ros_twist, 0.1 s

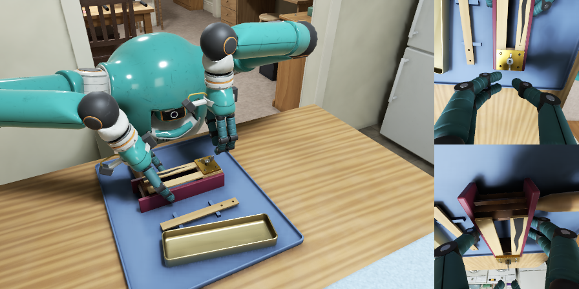R 480 -164 35, 2 42 -91, -100 7 1, 72, tips 0 -49 146, 12 40 147, -12 40 147. L 496 -23 107, 0 -1 -100, -100 4 0, 16, tips 0 17 146, 12 -16 147, -12 -16 147. Base. Camera 1054 -324 531, -73 39 -56, 48 88 -1

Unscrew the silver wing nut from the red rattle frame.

right_twist: {linear: {x: 0.000, y: 0.000, z: 0.000}, angular: {x: 0.00, y: 0.00, z: 0.00}}
right_gripper: {position: 0.057}
right_thumb: {thumb_x: 0.000, thumb_y: 0.000, thumb_z: 0.000}
right_index: {index_x: 0.000, index_y: 0.000, index_z: 0.000}
right_middle: {middle_x: 0.000, middle_y: 0.000, middle_z: 0.000}
left_twist: {linear: {x: -0.003, y: 0.004, z: -0.008}, angular: {x: 0.00, y: 0.00, z: 0.00}}
left_gripper: {position: 0.016}
left_thumb: {thumb_x: 0.000, thumb_y: 0.000, thumb_z: 0.000}
left_index: {index_x: 0.000, index_y: 0.000, index_z: 0.000}
left_middle: {middle_x: 0.000, middle_y: 0.000, middle_z: 0.000}
cmd_vel: {linear: {x: 0.000, y: 0.000}, angular: {z: 0.00}}
